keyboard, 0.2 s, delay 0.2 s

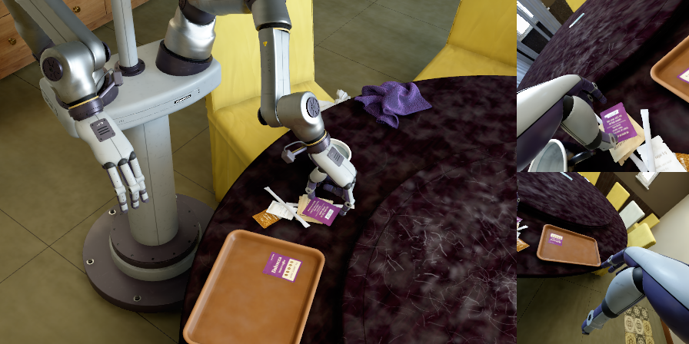R -246 896 897, 0 100 0, 64 0 -77, 106, tips 16 -12 136, 28 115 137, 6 116 138, -18 116 134. L 193 1085 1032, -8 100 5, -90 -10 42, 38, tips 16 -10 137, 26 -92 138, 5 -36 99, -11 -31 89. Camera 1128, 2 69 72, 100 -3 0

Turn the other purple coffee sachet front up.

L> f5
